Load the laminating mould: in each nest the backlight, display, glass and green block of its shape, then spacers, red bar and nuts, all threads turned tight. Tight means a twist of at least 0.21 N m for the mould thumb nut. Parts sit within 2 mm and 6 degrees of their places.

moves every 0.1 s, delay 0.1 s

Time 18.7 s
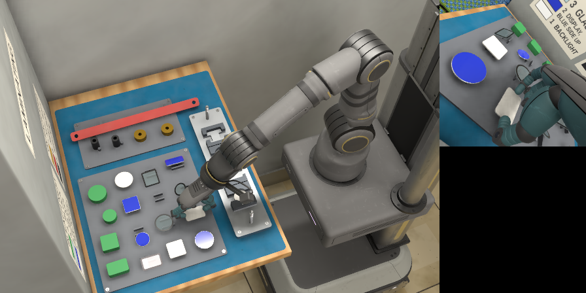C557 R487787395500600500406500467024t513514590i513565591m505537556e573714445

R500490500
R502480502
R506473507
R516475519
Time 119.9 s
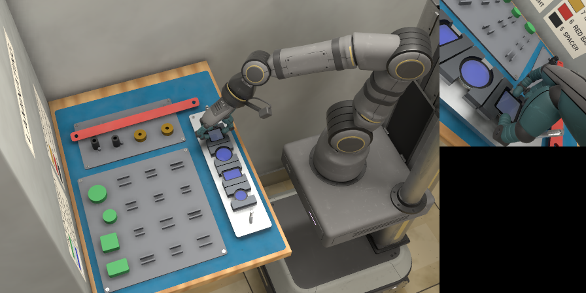C557 R498784445500600500406500465019t514517591i514560592m506537554e597717449

Rt501500500i500499500m500499501
Rt500499500i500501500
Rt500498500i500502500
Rt500497500i500503500
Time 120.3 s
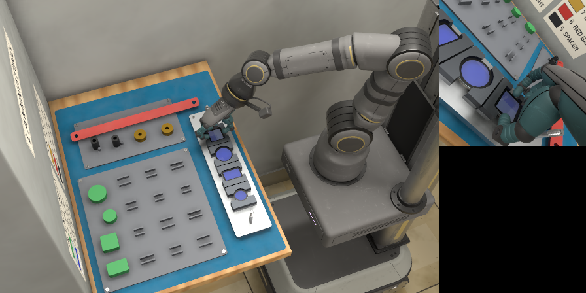C557 R498784446500600500406500465020t514516591i514561592m506536555e597717449

Ri500504500m500500502
Rt500499499m500500505
Ri499501499m500500505
Rm500500505
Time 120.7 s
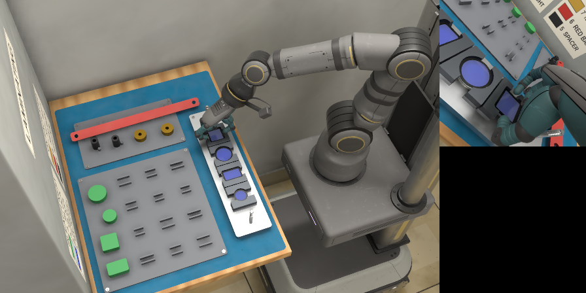C557 R498784446500600500406500465024t514514590i514564592m506536559e596717449

hold
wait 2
R499498500
R499494500
R499489500
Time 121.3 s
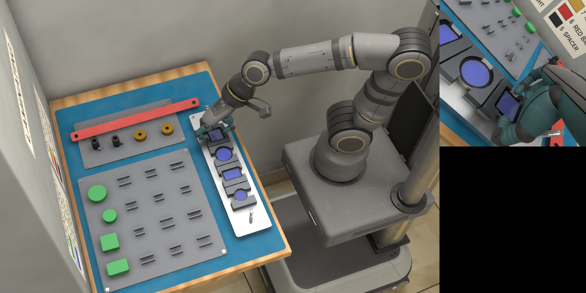C557 R498784446500600500406500465023t514514590i513564591m506536562e597717449

R500482500
R499480501
R500482501
R499487501
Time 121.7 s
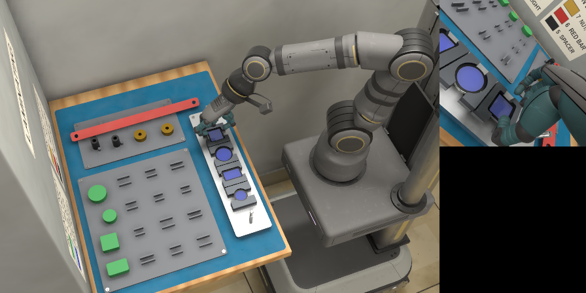C557 R498779446500600500407500465023t514514590i513564591m506536562e598717449

Rt500501500
hold
R499499500
hold
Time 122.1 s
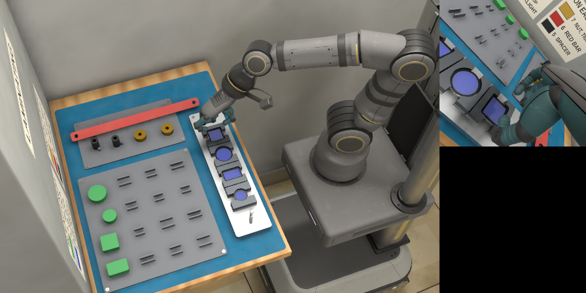C557 R498776446500600500407500465023t514515590i513564591m506536562e598717449

hold
Rt500499501i500501502m500500501
Rt500496507i500506508m499501510
Rt502488513i501516513m498512529
Rt499480512i504521510m499537540
Rt500481506i506515505m501549531
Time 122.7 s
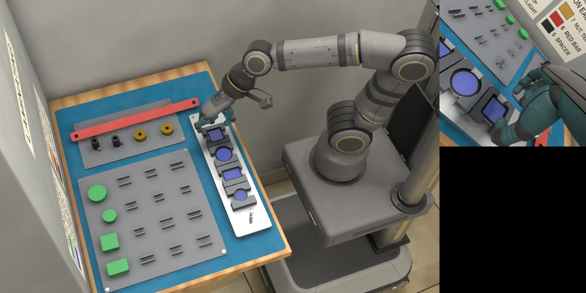C557 R498776446500600500406500465039t515507600i513576603m504541583e598717449

Rt498487500m502540514
Ri503503500m501523502
Rt499497499
hold
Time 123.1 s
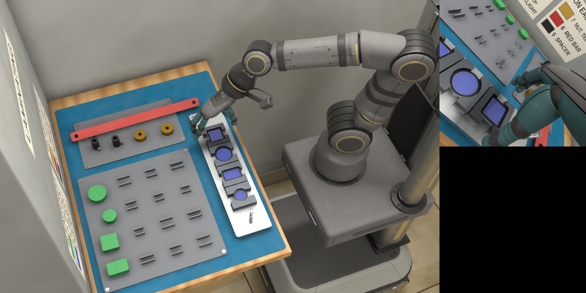C557 R498776446500600500406500465080t513491603i519588605m505587606e598717449

Rt500499500
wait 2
R497498498
R493495494t500504501i501499500m500499499
R483493485t500512502i501493501m500494500
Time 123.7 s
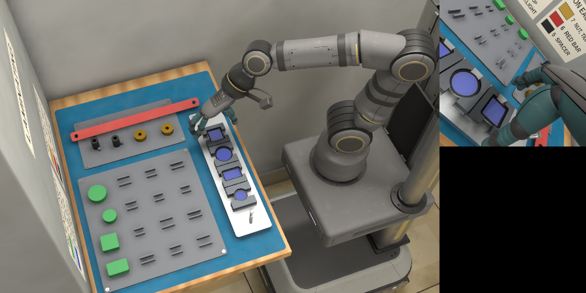C557 R497776445500600500406500465080t513490603i520587605m505589605e598717449

R472494475t500517501i500489500m500488500
R461497466i500492499m500488500
R453499459t500511500m500488500
R449500455i500494499m500488500
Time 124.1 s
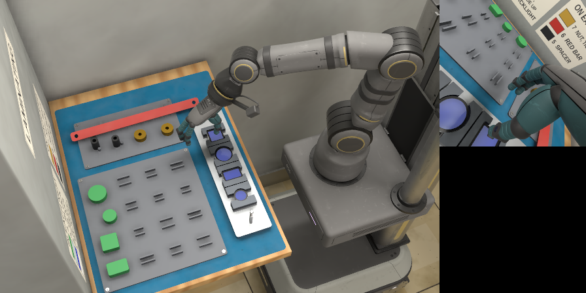C557 R487774435500600501406501465056t513507604i520575605m505576605e587715448

R447500453499501500500t500508500i500489500m500488500
R447500452i500498500m501500500
R447500452t500499500i500499500m500501500
R447500452t500501500i500496500m500497500
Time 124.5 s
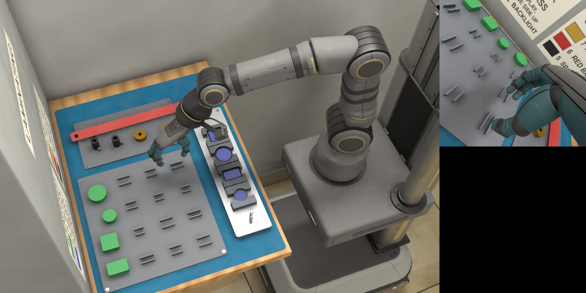C557 R470774420501600500406501465043t513513604i520570605m505569605e569715448

R447500452t500502500i500497500m500496500
R447501453t500499500i500499500m500499500
R447501453500501501500t500501500i500499500m500499500
R450504456t500504499i500497499m500497499
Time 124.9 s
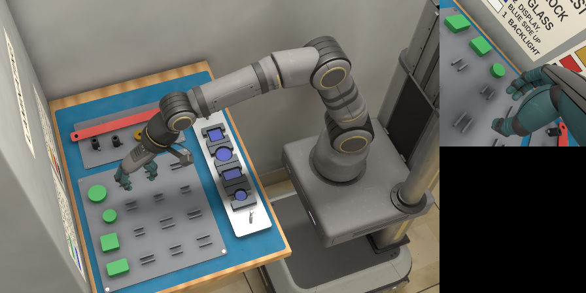C557 R453774404501600500406501466040t513513605i520567605m505566605e549721444

R455509459t500501500i500498500m500498500
R467514471t500504500i500498500m500498500
R480518483t500499500m500500501
R492514494t500499500m500501500
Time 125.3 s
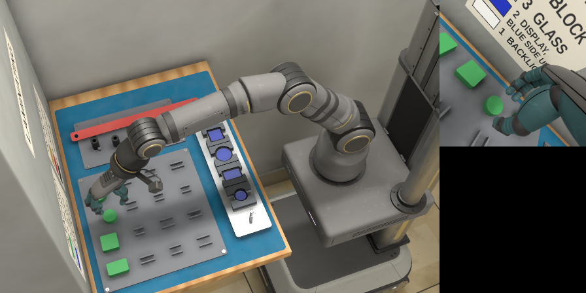C557 R441778393501600500406501466035t513516604i520564605m505564605e536731437

R498509498m500501500
Ri500501500
hold
hold
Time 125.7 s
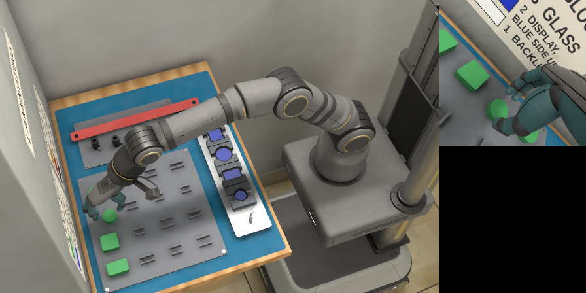C557 R440780392500600500406500466037t513515604i520564605m505565605e535732436

hold
hold
hold
R500499501
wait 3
R500503500
R500507500
R500511500500501500500
R500511500
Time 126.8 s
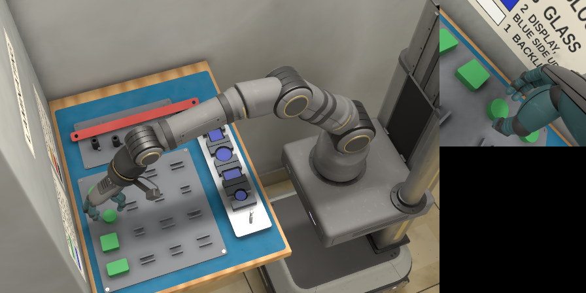C557 R440782393500600500406500466037t513515604i520564605m505565605e535732436

R500509501
R500506501
hold
hold
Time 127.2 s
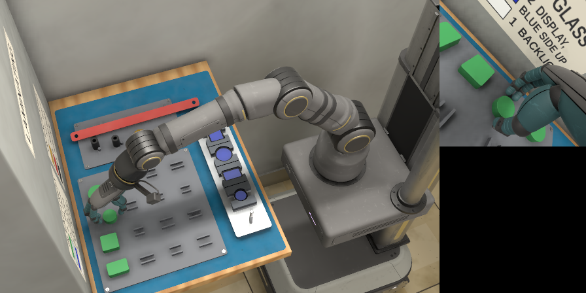C557 R440784393500600500406500467037t513515604i520564605m505565605e535732436

hold
Rt500503500i500498500m500497500
Rt500505500i500495500m500495500
Rm500495500
Rt500504500i500495500m500495500
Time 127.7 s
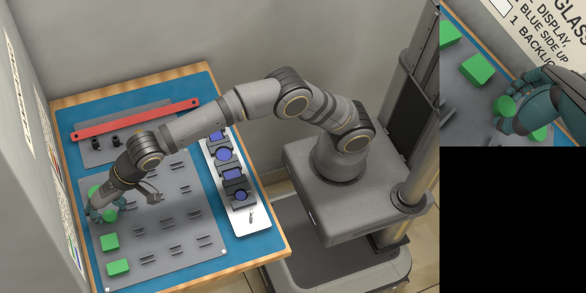C557 R440785393500600500406500467031t513518604i520561605m505561605e535732436

Rt500503500i500495500m500495500
Rt500499500i501500500m500499500
Rt500504499i500499500m500498499
Rt501509498i499498499m500497498
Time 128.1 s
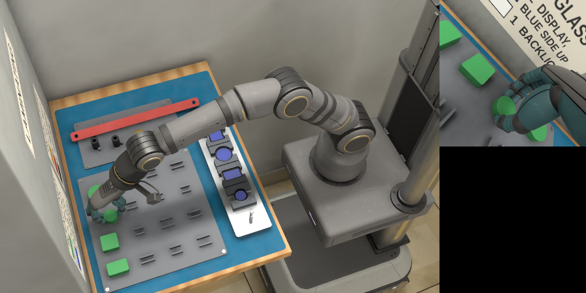C557 R440785393500600500406500467027t513518605i520559605m505558606e535732436

Rt501511498i499496499m500496498
hold
Rt500510498i500495499m500494499
hold
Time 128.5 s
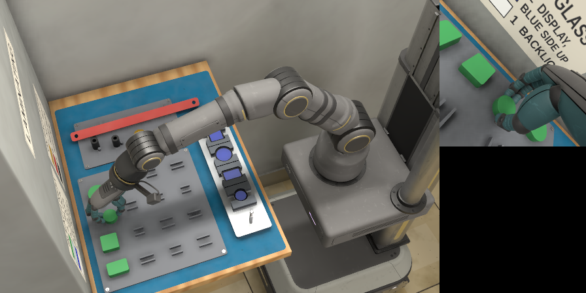C557 R440785393500600500406500467025t513521604i520558605m505558605e535732436

hold
R500493500
R502485501
R509475502
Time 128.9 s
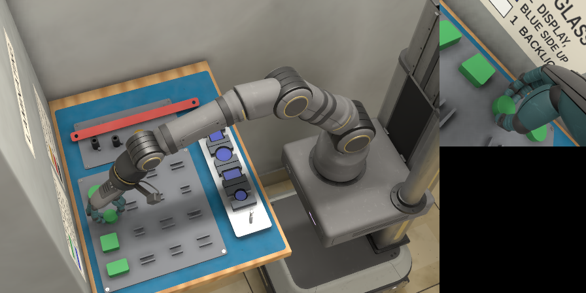C557 R440784393500600500406500467024t513521604i520558605m505558606e535732436

R520470503
R537475506
R553484508
R564493511
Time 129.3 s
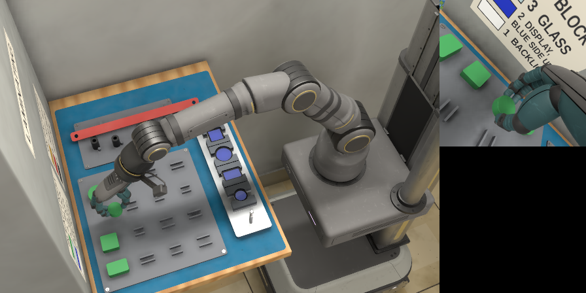C557 R448776394500600500406500467024t513521604i520558605m505558606e545724439

R568498511
R569500512
R570500511
R570500511
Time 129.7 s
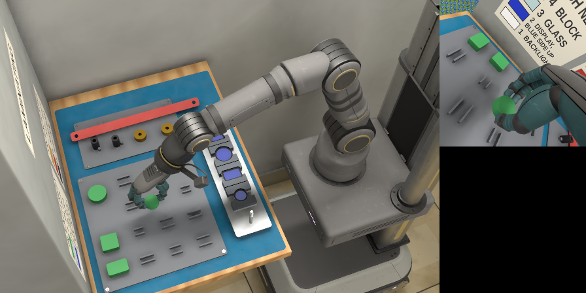C557 R470774397499600500406499467024t513521604i520558605m505558606e566716444

R570500511
R569500511
R568501511
R564502510
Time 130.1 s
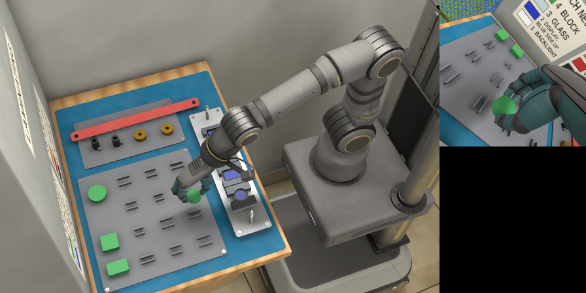C557 R493774401499600500406499467024t513521604i520558605m505558606e587715450

R558504509
R544506507
R529508505
R514507503
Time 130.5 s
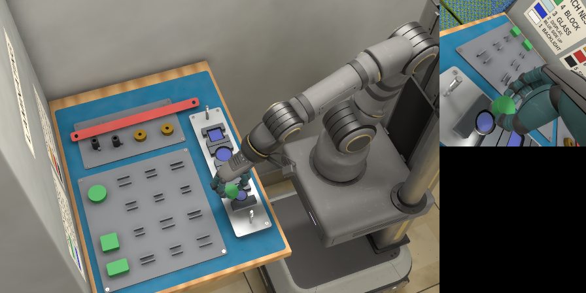C557 R511776404499600500406499467024t513521604i520558605m505558606e602719455

hold
hold
hold
R499500500
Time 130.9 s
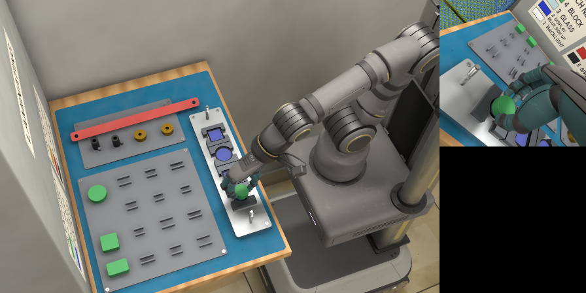C557 R513777404500600500406500467024t513521604i520558605m505558606e603720456

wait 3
R499500500
hold
R499500499
hold
R499500500
hold
hold
R499501500
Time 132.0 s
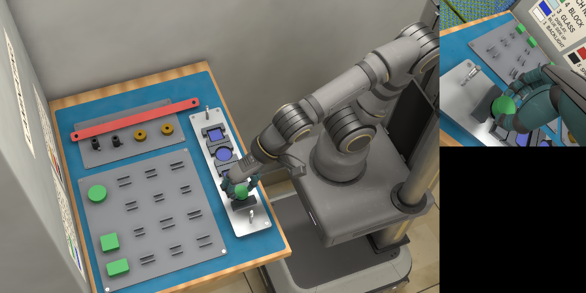C557 R513777404500600500406500467024t513521604i520558605m505558606e603719456

R499502500
R499504500
R499504501
R498504501
hold
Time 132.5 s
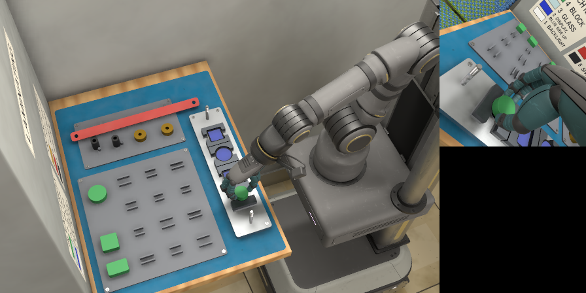C557 R513778404500600500406500467024t513521604i520558605m505558606e603719456

R497502501
hold
R499501501
R500501500
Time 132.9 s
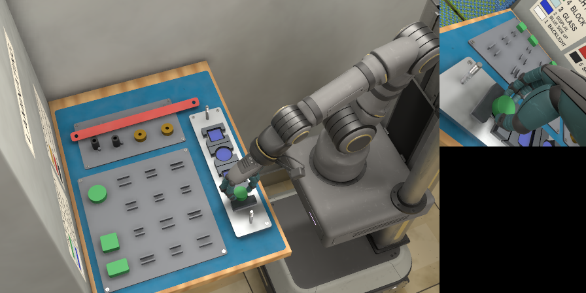C557 R513779404500600500406500467024t513521604i520558605m505558606e602719456

hold
hold
hold
Rt500505499i500498500m500497499
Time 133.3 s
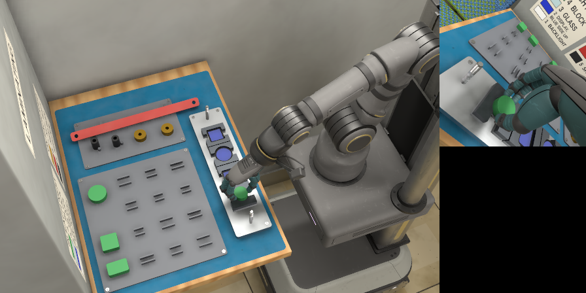C557 R513779404500600500406500467024t513521604i520558605m505558606e603719456

Rt500499500i500499500m500499500
Ri500501500m500501500
Rt500499500i500502500m500502500
Rt500499500i500503500m500503500
Rt500497500i500503500m500503500
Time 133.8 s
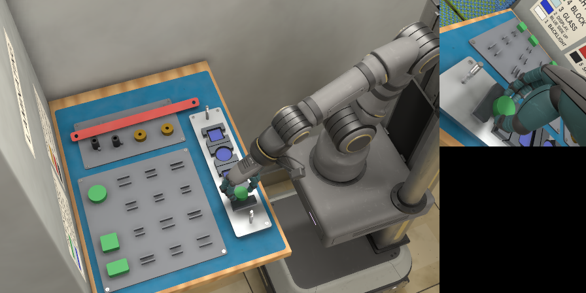C557 R513779404500600500406500467028t513519604i521560605m505559606e603719456

Rm500504500
Rt500498500
Rm500503500
hold
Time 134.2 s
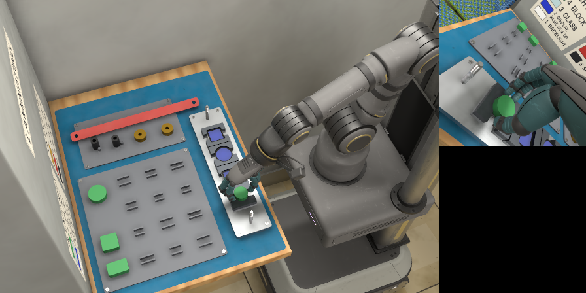C557 R513779404500600500406500467034t513516604i521562605m505563606e603719456

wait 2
R499496500m500499500
R498490499
R489486494m500500499
R475485485i500501500m500500499
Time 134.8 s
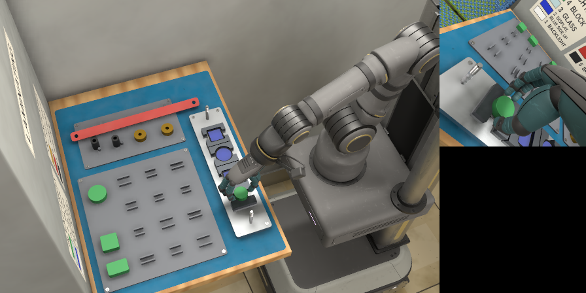C557 R513778404500600500406500467034t513516604i521562605m505563606e602719455

R459489476t500495500i500506500m500505500
R448493469t500492500i500508500m500507500
R442497465
R440499463
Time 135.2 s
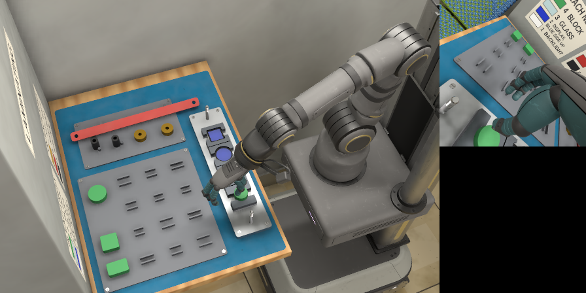C557 R500774396501600501406501467045t512511604i521568605m505569605e586715449

R439500462
R438500462499500501500
R438500462
R438501462
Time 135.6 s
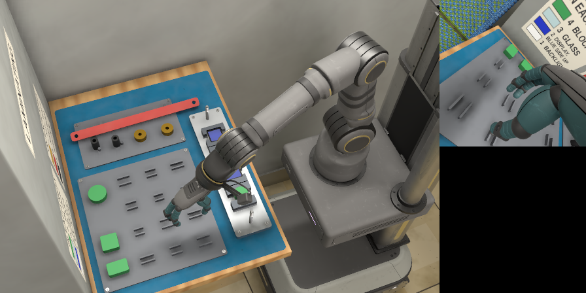C557 R480774384501600501406501467049t512508604i521570605m505570605e562717442

R439500462
R438500462
R441502464
R446508467
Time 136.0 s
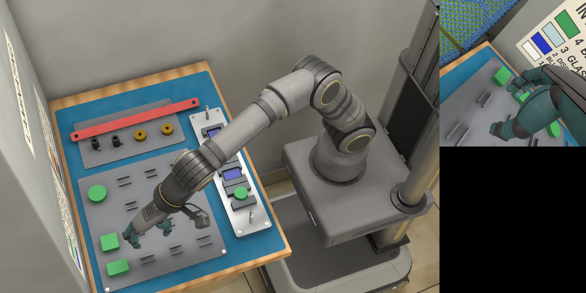C557 R461774371501600500406501467049t512508604i521570605m505570605e541728431

R458514475
R475518485
R489516493
R497510498
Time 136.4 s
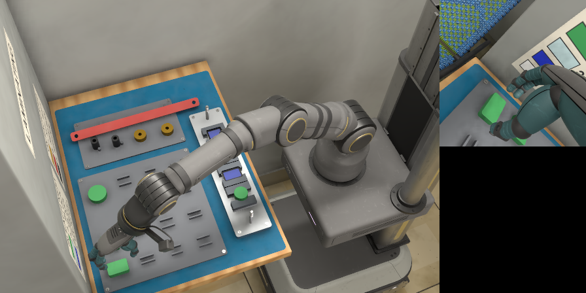C557 R448778363501600500406501467049t512508604i521570605m505570605e532741423

hold
hold
hold
hold
hold
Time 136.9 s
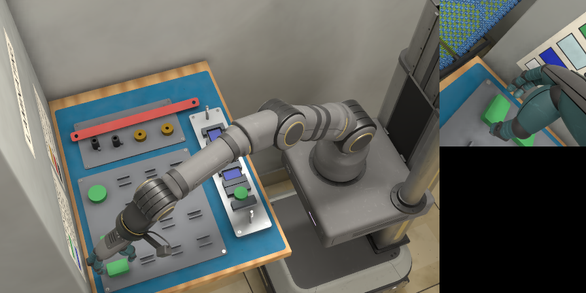C557 R447780363500600500406500467049t512508604i521570605m505570605e532741423

hold
R500499501
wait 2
R500503501
R500508501
R500511501
R500511500
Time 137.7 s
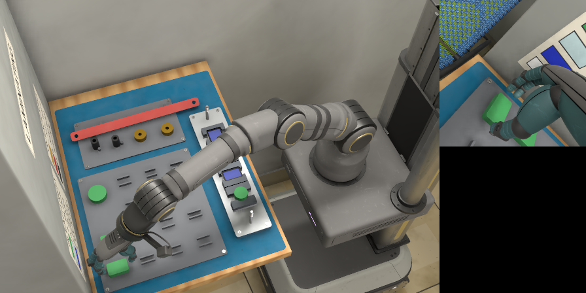C557 R447782363500600500406500467049t512508604i521570605m505570605e532741424

R500509500
hold
R500503501
R500501501
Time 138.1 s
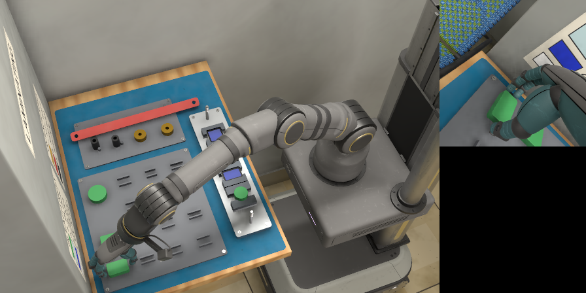C557 R448785363500600500406500467049t512508604i521570605m505570605e532741424

hold
Rt500504500i499497500m500497500
Rt500506500i499495500m500495500
Rt500506500i500495500
Rt500505500i500495500m500495500
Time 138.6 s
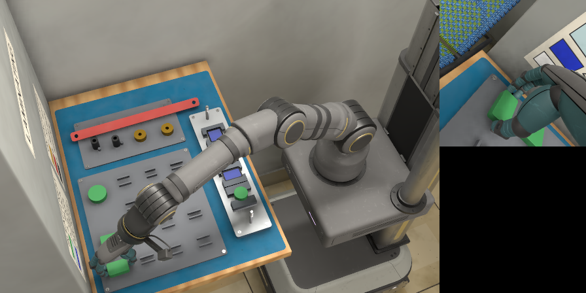C557 R448785363500600500406500467042t512512604i520566605m505567605e532741424

Rt500501500i500499500m500500501
Rt501505500i500498500m500499500
Rt501510499i499496499m500497499
Rt501512498i499495499m500495498
hold
Ri500493499m500494499
